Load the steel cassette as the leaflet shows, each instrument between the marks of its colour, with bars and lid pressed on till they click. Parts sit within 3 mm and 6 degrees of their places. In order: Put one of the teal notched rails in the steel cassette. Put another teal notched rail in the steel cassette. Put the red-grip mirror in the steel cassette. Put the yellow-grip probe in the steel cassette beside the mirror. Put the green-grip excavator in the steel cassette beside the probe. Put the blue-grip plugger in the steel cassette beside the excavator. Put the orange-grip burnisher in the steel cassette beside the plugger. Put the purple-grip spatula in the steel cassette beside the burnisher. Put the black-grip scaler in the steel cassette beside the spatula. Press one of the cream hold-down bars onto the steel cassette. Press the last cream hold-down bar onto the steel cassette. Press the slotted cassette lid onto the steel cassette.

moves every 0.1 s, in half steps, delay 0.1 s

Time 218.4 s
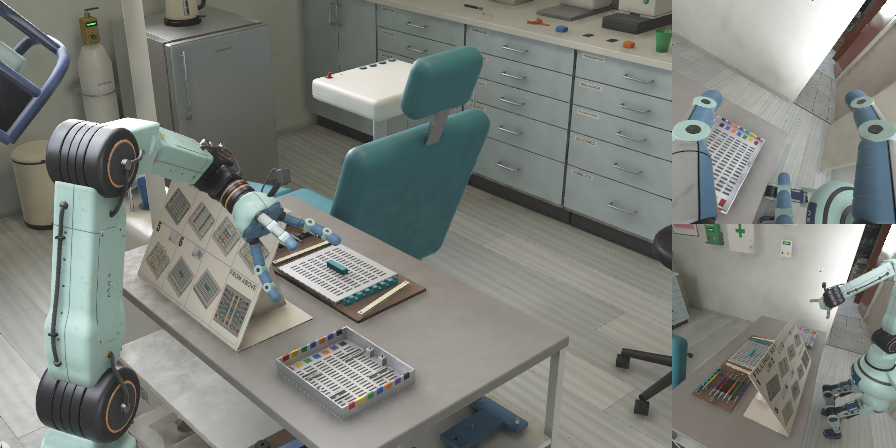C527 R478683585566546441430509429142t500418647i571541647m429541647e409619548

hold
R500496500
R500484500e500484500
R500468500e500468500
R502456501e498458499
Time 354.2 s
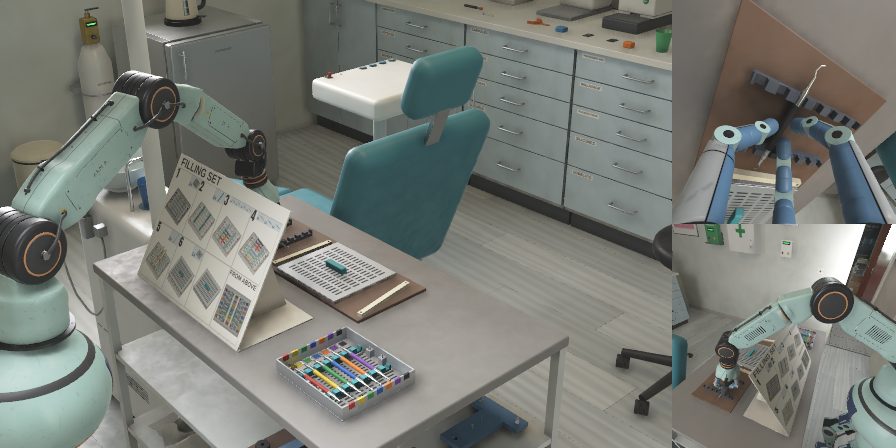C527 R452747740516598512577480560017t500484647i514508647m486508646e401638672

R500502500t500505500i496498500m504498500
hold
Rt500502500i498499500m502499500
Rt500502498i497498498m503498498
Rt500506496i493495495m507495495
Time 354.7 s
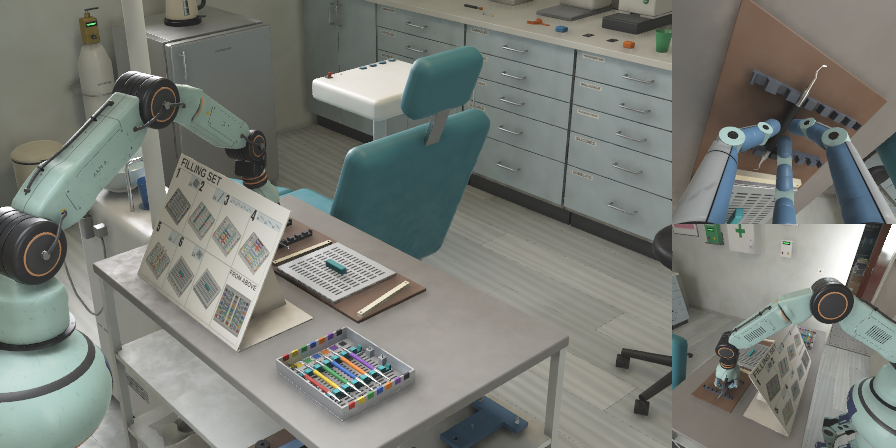C527 R452747740516598512577480560012t500486647i512507647m488508647e401638672

Rt500508495i491494494m508494494
R500498500t500507496m507495495
R500490500t500508497
R500480500t500507497m504496498
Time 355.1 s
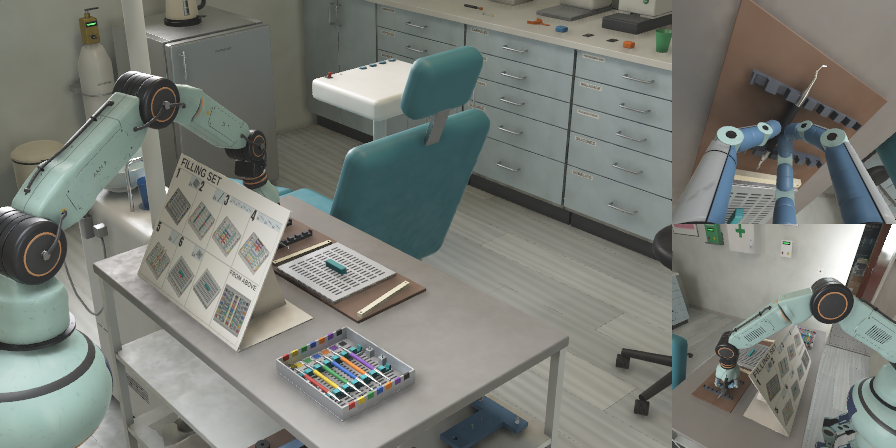C527 R452747740516598512577480560003t500487645i506505643m493505643e401638672

R502478501t500504499i500498500m501498500
R502478501
R500484500
R500492500i498497499
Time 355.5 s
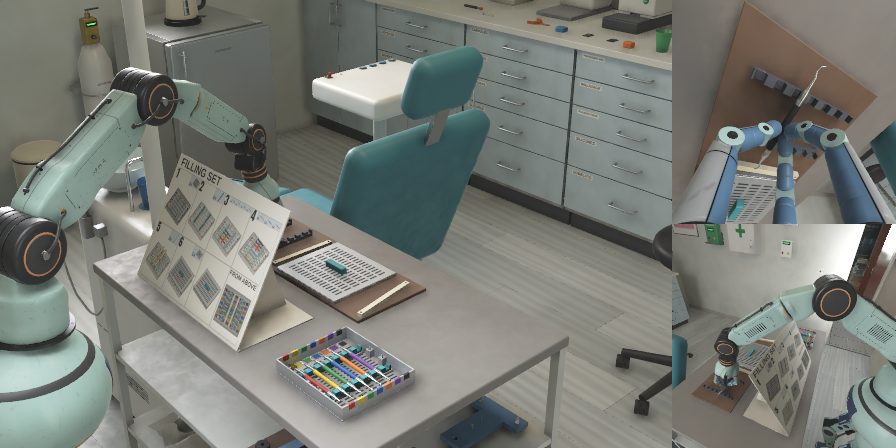C527 R452743740516598512577480560004t500488646i507506644m493506644e401636671

R500496500m502497499
hold
hold
hold
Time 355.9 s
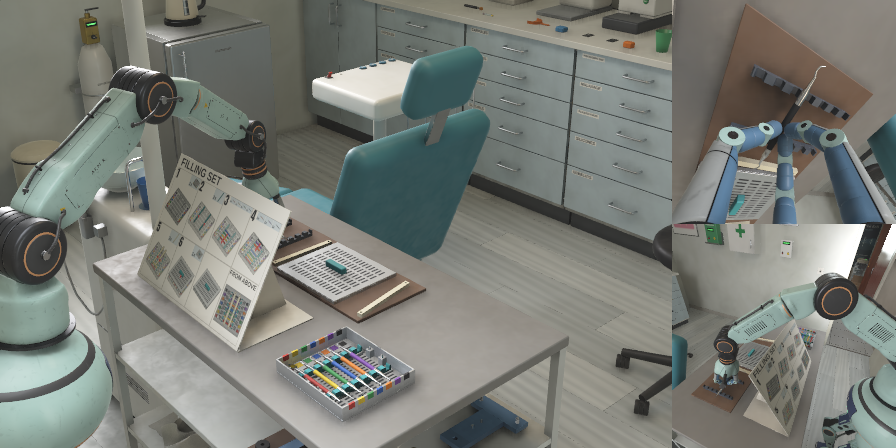C527 R452742740516598512577480560003t500489646i507505644m493506644e401635671

R500498500
hold
hold
hold
R506492491
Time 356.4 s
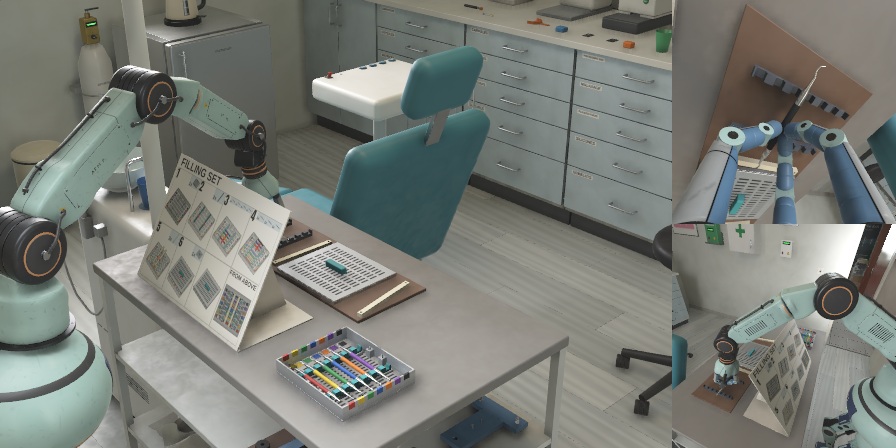C527 R452741740516598512577480560003t500489646i507505645m493506644e401635671

R514482480503500497500
R530476456509500495500
R544478431512500492500
R555478421513500490500
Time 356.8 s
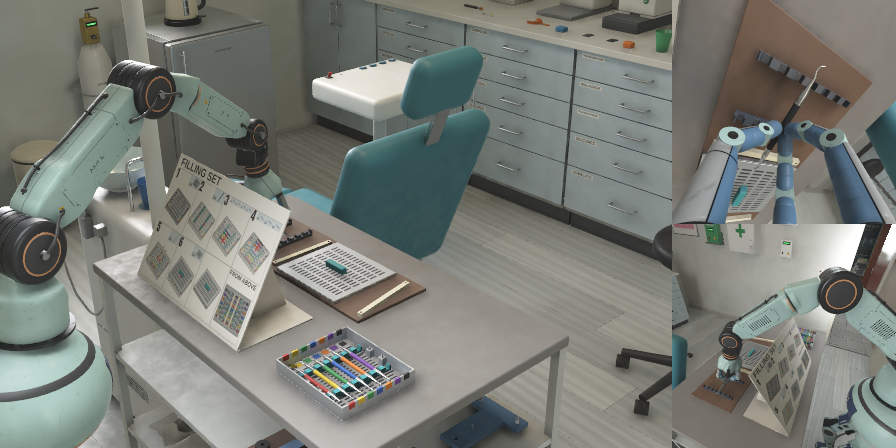C527 R456738735518597515577476559003t500489646i507505645m493506644e401630667

R558478418510500491500
R561480416506500491500
R562482419501500492500
R565482418
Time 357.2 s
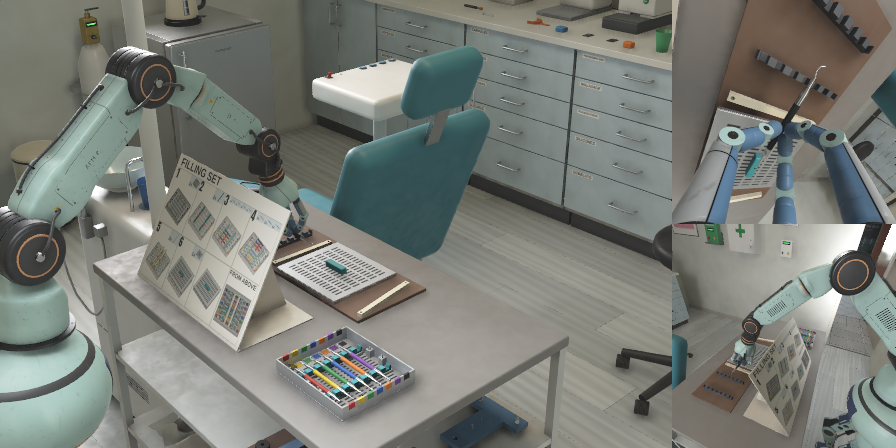C527 R468733717525594523575467557003t500489646i507505645m493506644e405621655

R565482418498502495500
R564484420496502494500
R565484418495500496500
R563484417495500496500
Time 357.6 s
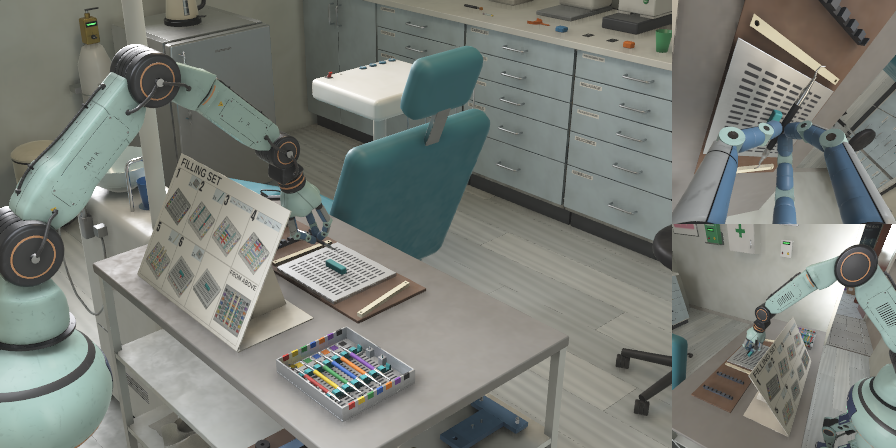C527 R483730699529593521574464557003t500489646i507505645m493506644e409618646

R559486416495502496500
R554490412494502498500
R551494408494502498500
R544500405496502500500
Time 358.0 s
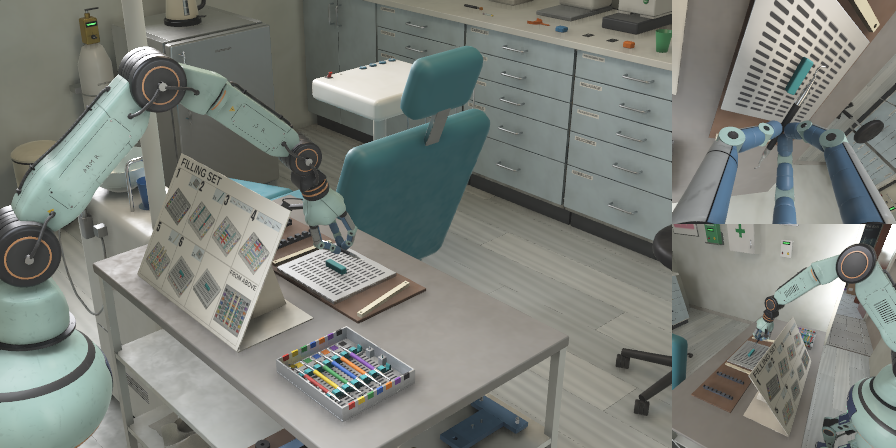C527 R496727680531593518573464558003t500489646i507505645m493506644e414618637

R538502403
R531506400497500501500
R523512399499500504500
R517516397499500504500
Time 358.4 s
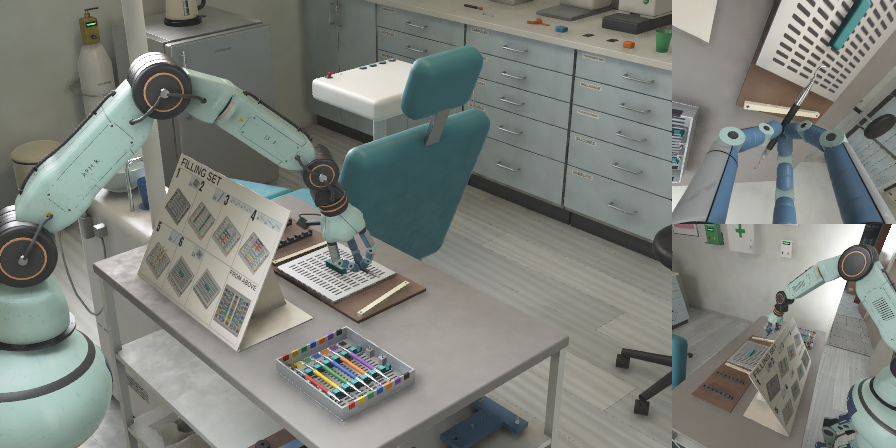C527 R505727659531594516574466558003t500489646i507505645m493506644e418618629

R512518397499500504500
R509520396500500506500
R506522397502500507500
R504522398502500507500
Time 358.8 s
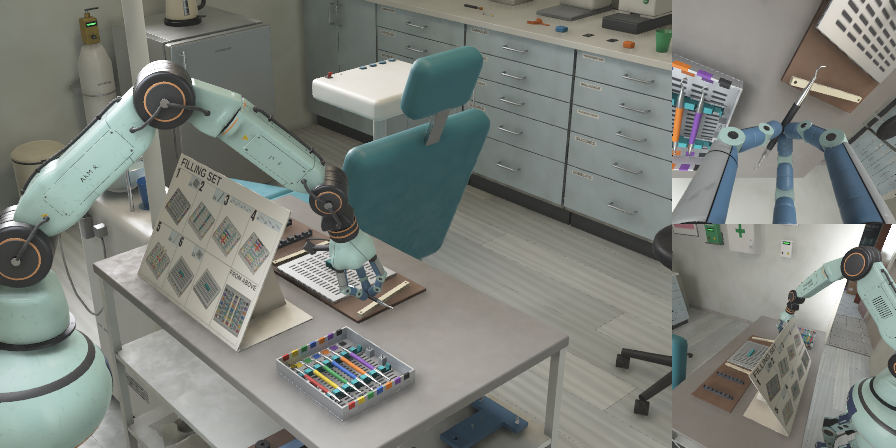C527 R508731636527595516575469559003t500489646i507505645m493506644e422619618

R502524402500500506500
R503526415500500504500
R503528432500500504500
R503528460
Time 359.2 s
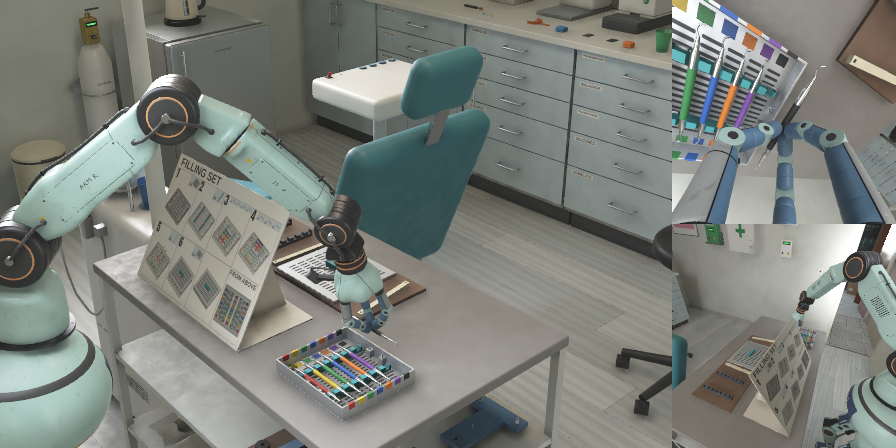C527 R508736615522596517576472558003t500489646i507505645m493506644e427623608

R500524483
R500516496
R500510500
R500506500
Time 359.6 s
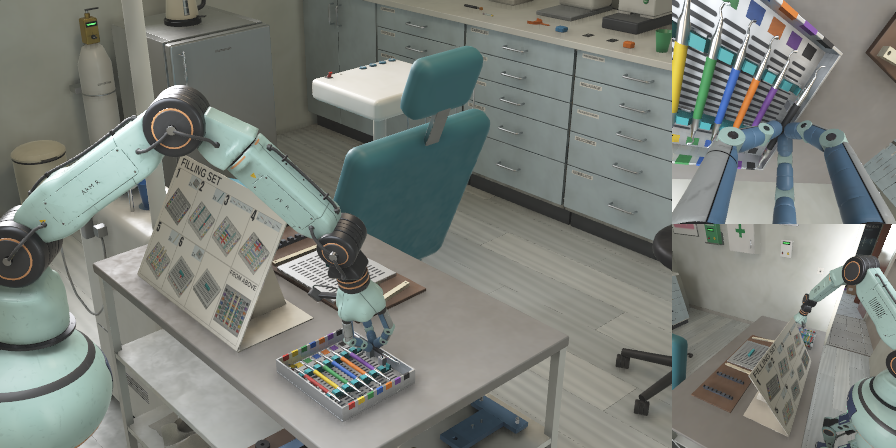C527 R509741609521596517576473558003t500489646i507505645m493506644e429626605

hold
hold
R499502502
hold
